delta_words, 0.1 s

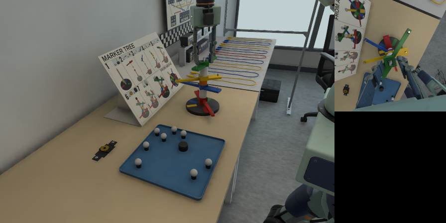R 126 271 840, 0 100 1, 99 0 13, 45. Base. Camera 491, -3 51 86, 100 5 0

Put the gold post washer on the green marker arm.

R up 3 tipaway 0 B500500500
